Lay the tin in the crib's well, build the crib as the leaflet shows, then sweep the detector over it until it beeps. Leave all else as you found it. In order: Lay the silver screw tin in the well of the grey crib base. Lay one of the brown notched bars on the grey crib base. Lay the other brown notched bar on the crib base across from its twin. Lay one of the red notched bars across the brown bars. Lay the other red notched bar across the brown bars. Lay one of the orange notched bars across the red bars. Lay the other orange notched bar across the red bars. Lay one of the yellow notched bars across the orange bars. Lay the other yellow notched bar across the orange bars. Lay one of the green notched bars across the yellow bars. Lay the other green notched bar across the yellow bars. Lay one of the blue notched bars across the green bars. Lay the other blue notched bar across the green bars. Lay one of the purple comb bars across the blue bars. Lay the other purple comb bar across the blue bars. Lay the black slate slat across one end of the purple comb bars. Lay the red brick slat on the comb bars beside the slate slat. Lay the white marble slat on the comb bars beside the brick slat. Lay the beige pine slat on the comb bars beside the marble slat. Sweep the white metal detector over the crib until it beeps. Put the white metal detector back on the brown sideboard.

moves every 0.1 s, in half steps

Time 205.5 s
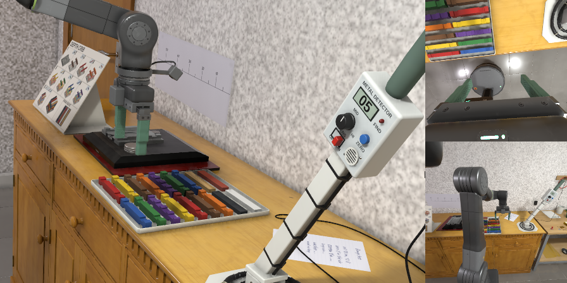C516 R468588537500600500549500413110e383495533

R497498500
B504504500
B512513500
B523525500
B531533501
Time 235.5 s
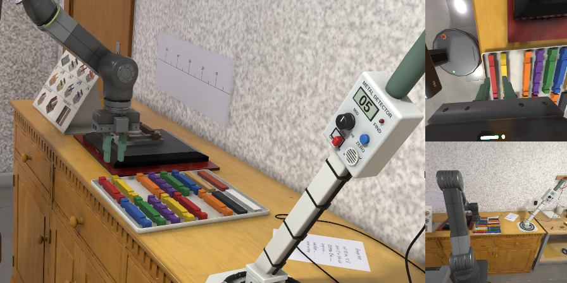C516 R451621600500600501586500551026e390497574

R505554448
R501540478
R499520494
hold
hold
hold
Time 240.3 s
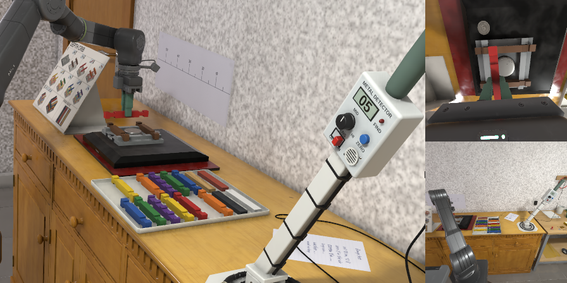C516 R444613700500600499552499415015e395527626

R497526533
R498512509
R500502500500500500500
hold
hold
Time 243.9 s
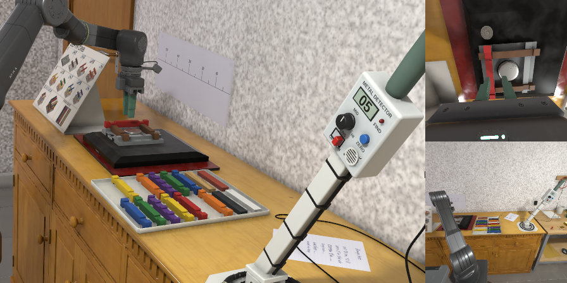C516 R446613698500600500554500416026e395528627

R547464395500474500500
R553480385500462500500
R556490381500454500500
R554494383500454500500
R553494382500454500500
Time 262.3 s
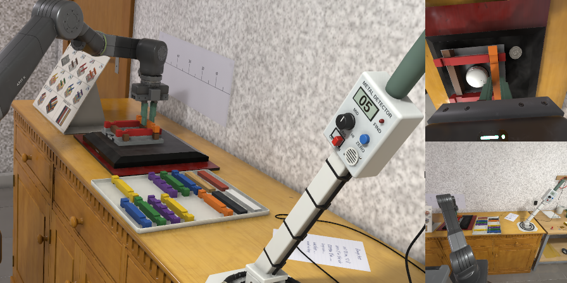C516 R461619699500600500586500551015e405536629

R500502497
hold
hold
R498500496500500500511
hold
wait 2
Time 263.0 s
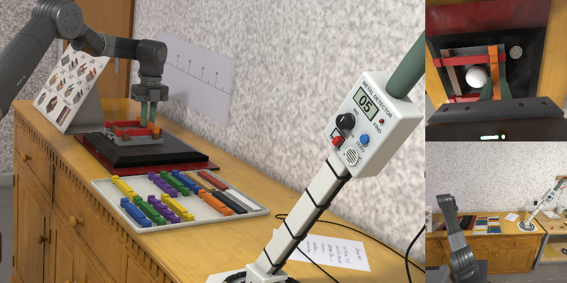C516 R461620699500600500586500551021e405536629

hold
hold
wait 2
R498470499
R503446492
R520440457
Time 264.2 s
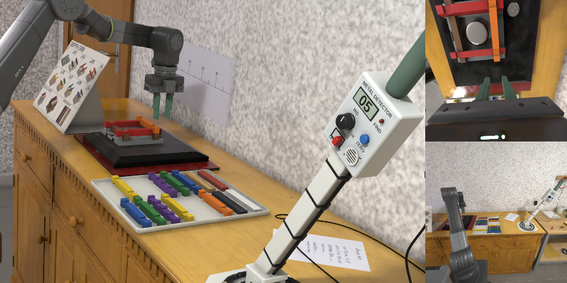C516 R475607672500600501586500551026e409522612

R558498381
R558500381
R560504382
R560506382
R560508382
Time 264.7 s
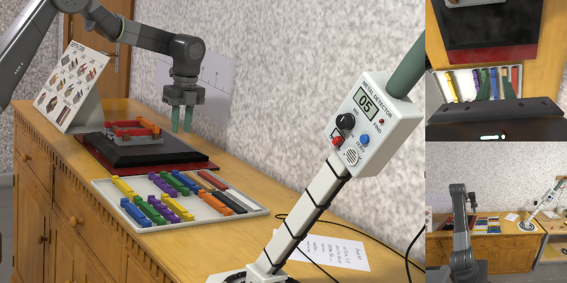C516 R492608640500600501586500551026e416516597

R558512381
R557516383
R558522385
R556530387
R555538389
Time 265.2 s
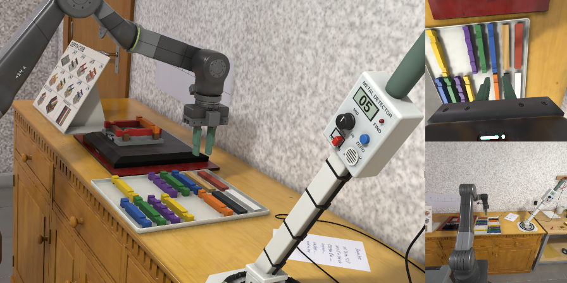C516 R508613608500600501586500551026e426518585

R551552398
R543562414
R526558447
R510544477
R499522494
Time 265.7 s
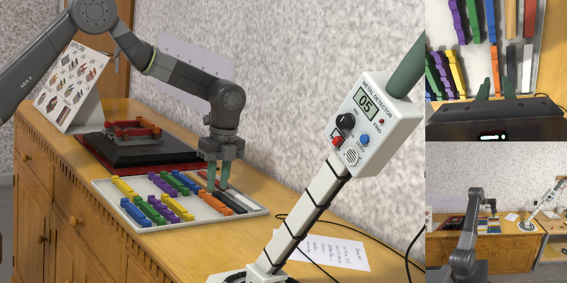C516 R518628590500600501586500551026e437525578

R498506499
hold
hold
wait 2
R496498502
R495498504
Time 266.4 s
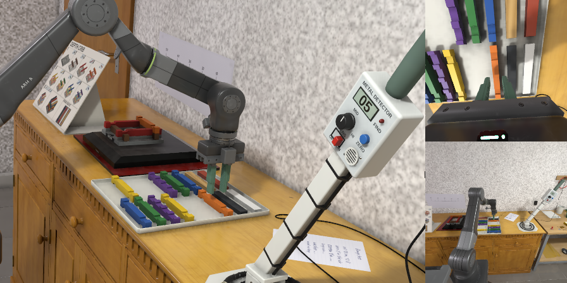C516 R518629590500600500586500551026e437525578

hold
hold
hold
R500510500
R500522500
R497532500
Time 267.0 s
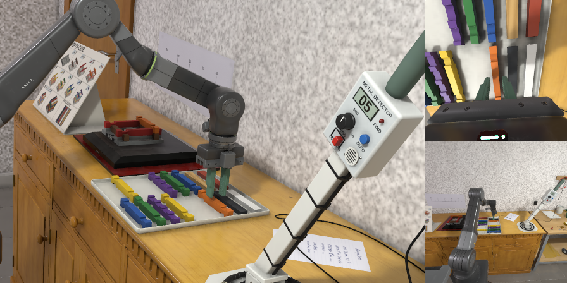C516 R518632590500600500586500551026e438526579

R497532500
R497526500
R498518499500500500484
R498508499
hold
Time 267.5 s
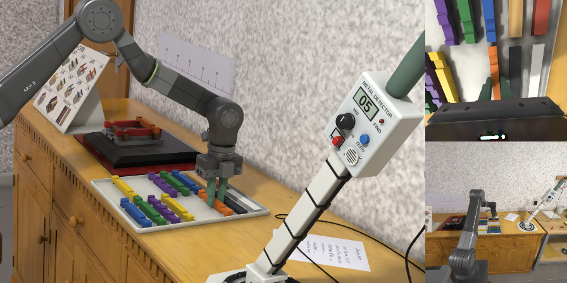C516 R518638590500600500586500551015e440529580

hold
hold
hold
R497474500500500500493
R495448504
R483426519
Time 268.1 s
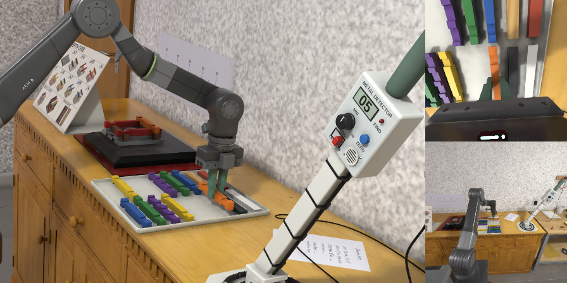C516 R517631591500600500586500551015e438526579

R468416538
R448424561
R433442577
R427456588
R425464591
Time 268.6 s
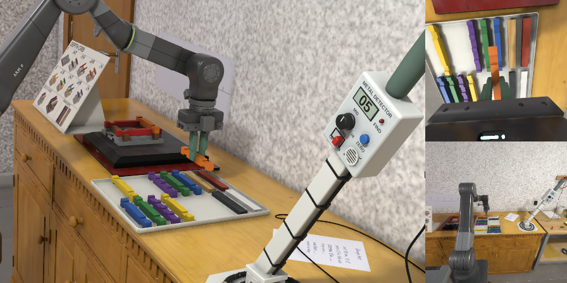C516 R501614610500600500586500551015e423515584

R425472591
R425476591
R422480592
R422484592
R422488592
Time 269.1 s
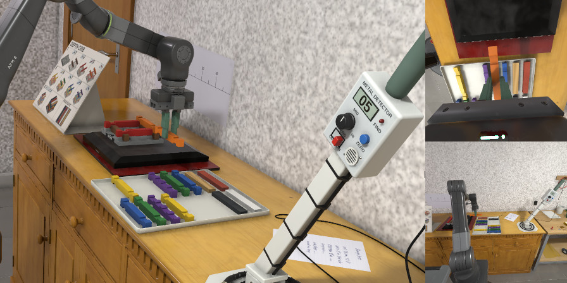C516 R481609636500600500586500551015e410510592

R424488593
R424490593
R422494592
R422498592
R424500593
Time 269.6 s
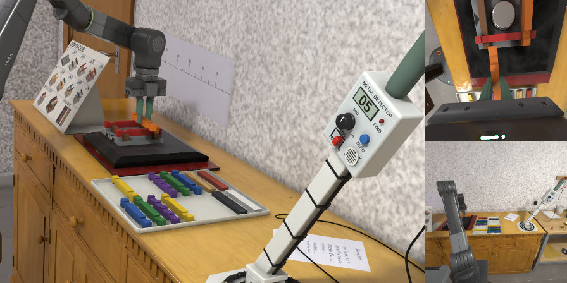C516 R460607662500600500586500551015e400510602

R424504593
R423510590
R427516585
R437522575
R457526550
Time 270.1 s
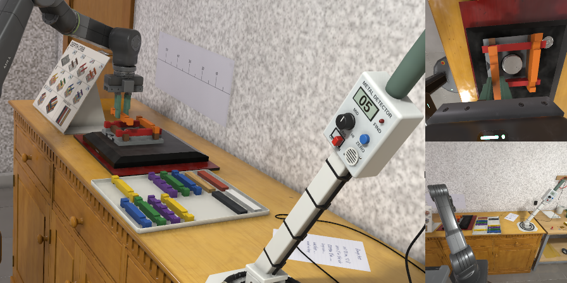C516 R441612685500600500586500551015e392516615

R478524526
R491514508
hold
hold
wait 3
R502498494
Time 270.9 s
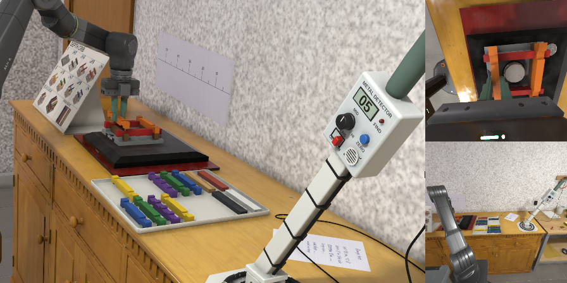C516 R439615687500600500586500551015e391518618

hold
hold
hold
R500504497
R500512497
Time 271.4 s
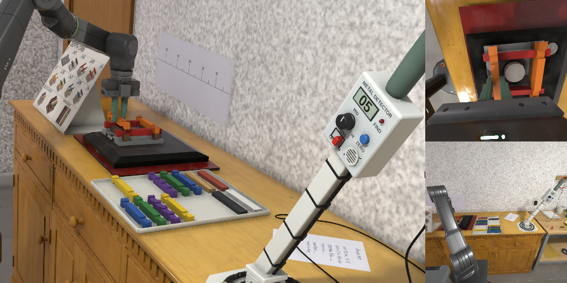C516 R440616687500600500586500551015e392518617

R500514497
R500512497
R498510496
R498508499
R498504499
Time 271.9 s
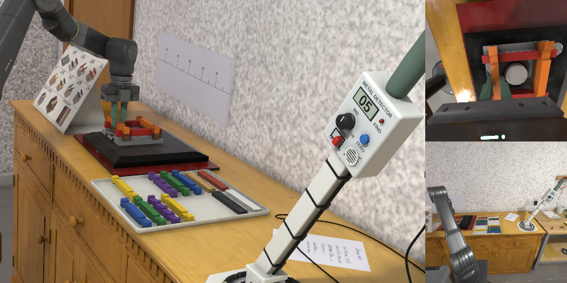C516 R440620687500600500586500551015e392519619

R500504497
hold
hold
hold
R500500497500500500511
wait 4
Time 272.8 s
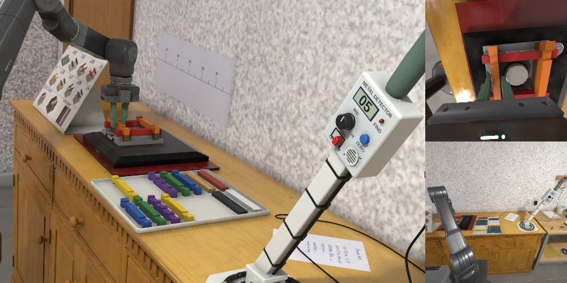C516 R440620687500600500586500551026e392519619

hold
hold
hold
R498470499
R500446493
R507438458
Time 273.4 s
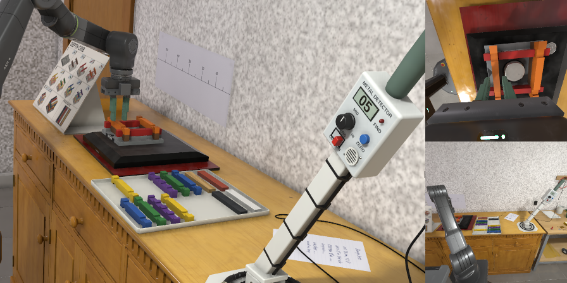C516 R440614687500600500586500551026e391517617

R518448418
R524464390
R527482379
R526494377
R528498375
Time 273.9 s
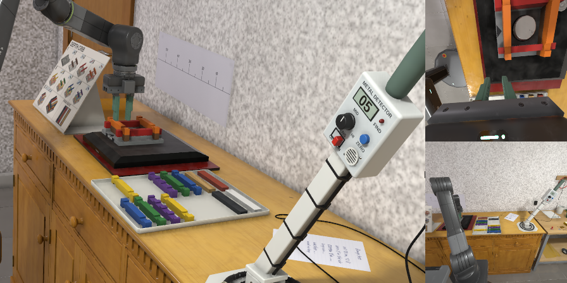C516 R447607655500600501586500551026e390505598

R526504374
R526508374
R526514377
R526522377
R527532379
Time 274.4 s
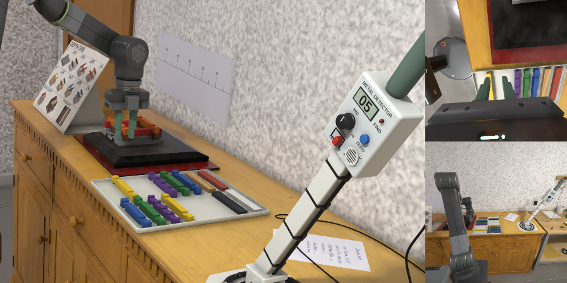C516 R454611621499600501586500551026e391499582

R525542385
R522558399
R518570418
R511562450
R503544480
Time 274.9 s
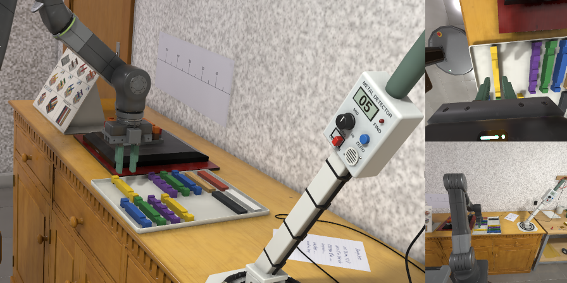C516 R459627600499600501586500551026e399501578

R499524494
R498508499498500499500
hold
hold
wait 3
R499498502
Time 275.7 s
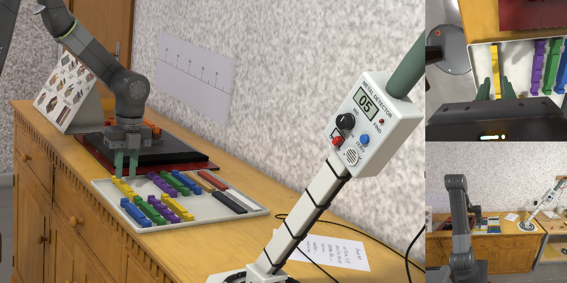C516 R459629600500600500586500551026e401502579

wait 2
R498500499
hold
R498506499
R498516499
R498526499
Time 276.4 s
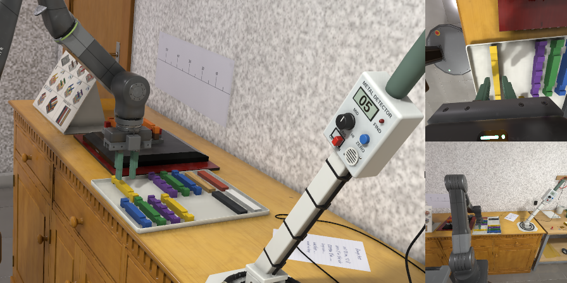C516 R459631601500600500586500551026e402502580

R498532499
R498532499
R498522499
R498512499500500500484
R498504499
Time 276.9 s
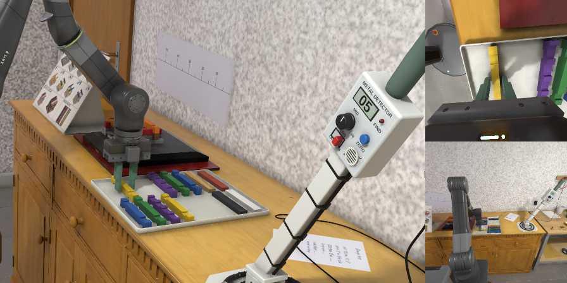C516 R459638600500600500586500551026e406505583

hold
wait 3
R498498499500500500493
hold
hold
R498476499
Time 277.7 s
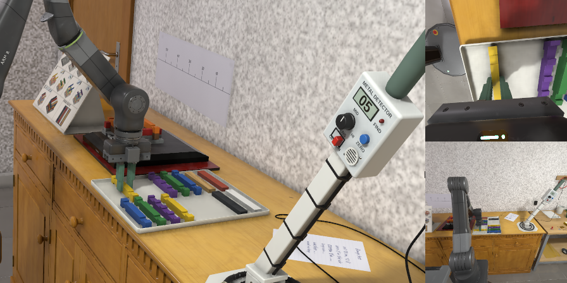C516 R459637600500600500586501551015e406505583

R498450503501502498500
R495424519501508498500
R492410540500518500500
R489418567499532502500
R485434589499546502500
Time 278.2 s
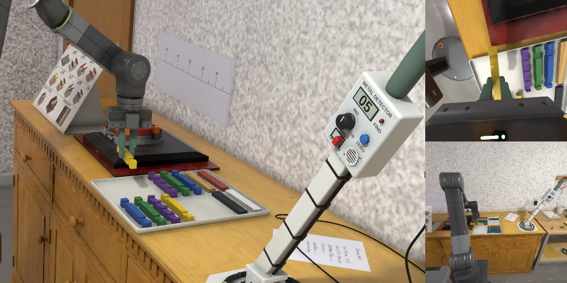C516 R457617612500600500594500534015e395499579

R483452601500552500500
R484460606502552501500
R483468608502552501500
R482476609500554500500
R482480609501554498500
